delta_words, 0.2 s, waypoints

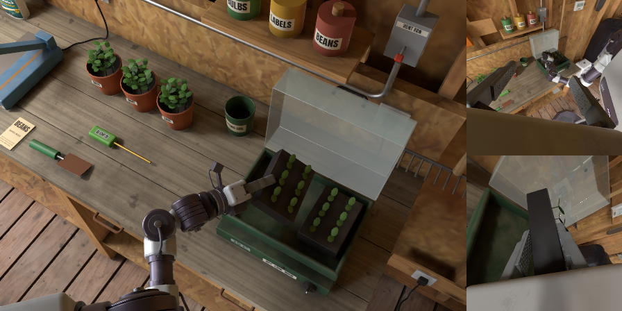R 75 1054 567, 83 25 50, 40 -89 -22, 45. L -478 609 332, 83 38 41, 34 25 -91, 104. Camera 1237, -1 85 52, 100 1 0

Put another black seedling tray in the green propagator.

R right 23 down 32 away 2 cw 6 tipleft 2 close 14 L near 1 tipaway 0
